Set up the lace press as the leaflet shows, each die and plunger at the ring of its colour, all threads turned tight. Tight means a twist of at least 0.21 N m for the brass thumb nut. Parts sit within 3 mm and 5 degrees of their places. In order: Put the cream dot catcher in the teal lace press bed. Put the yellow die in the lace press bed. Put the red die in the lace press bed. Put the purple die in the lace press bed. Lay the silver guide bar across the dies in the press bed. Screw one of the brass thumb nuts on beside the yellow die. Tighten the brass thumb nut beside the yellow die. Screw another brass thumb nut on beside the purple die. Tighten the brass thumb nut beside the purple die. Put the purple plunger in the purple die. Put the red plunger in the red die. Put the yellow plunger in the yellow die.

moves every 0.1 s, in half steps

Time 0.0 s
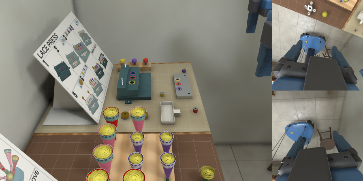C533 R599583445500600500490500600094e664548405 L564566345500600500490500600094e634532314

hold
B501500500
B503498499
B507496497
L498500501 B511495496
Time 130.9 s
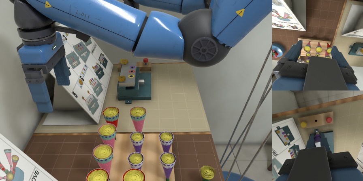C533 R495611497500600500600500495020e567553462 L454578365500600500513500599094e530542351

R500472421
R498494425
R500508435
R499514449
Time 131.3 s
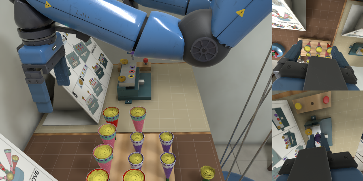C533 R495608481500600500600500495020e570555456 L454578365500600500513500599094e530542351

R498518466
R499516482
R502510493
hold
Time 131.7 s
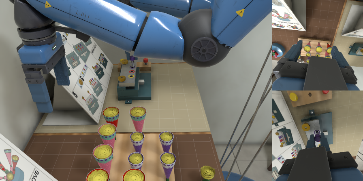C533 R494611476500600500600500495020e571555455 L454578365500600500513500599094e530542351

hold
R500498500
hold
R496502498
R494506500
R497510500
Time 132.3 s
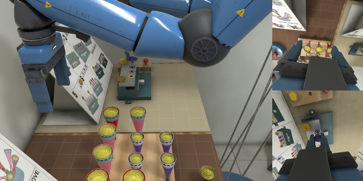C533 R494612476500600500600500495020e571555455 L454578365500600500513500599094e530542351

R499514499
R500518500
R500516500
R501510499
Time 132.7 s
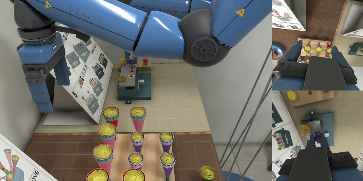C533 R494616476500600500600500495020e571555455 L454578365500600500513500599094e530542351

hold
hold
R500498500
R500498500500500500514
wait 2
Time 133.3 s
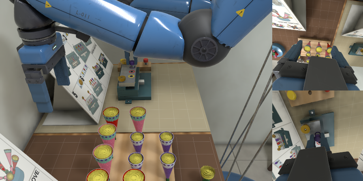C533 R494616476500600500600500495024e571555455 L454578365500600500513500599094e530542351

hold
hold
hold
hold
R501490501
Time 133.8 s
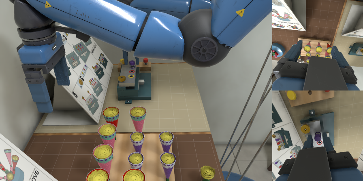C533 R494616476500600500600500495034e571555455 L454578365500600500513500599094e530542351

R503480506
R508476514
R513476526500500500504
R520480542
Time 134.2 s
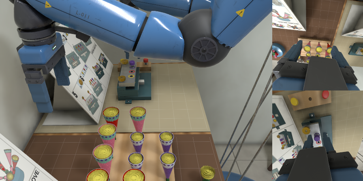C533 R496611480500600500600500495034e572555455 L454578365500600500513500599094e530542351

R525486553499500499506
R532504566
R533520573
R533534571
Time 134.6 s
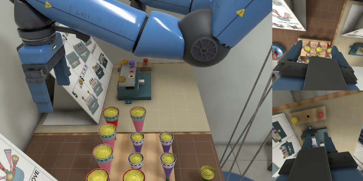C533 R503613495500600499600500495040e574555459 L454578365500600500513500599094e530542351

R527542562
R522542548
R516534535
R510526523
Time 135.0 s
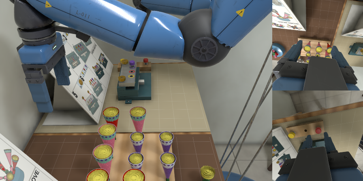C533 R507621505501600499600499495040e574555462 L454578365500600500513500599094e530542351

R507518513
R504510504
R501502501501500501500
hold
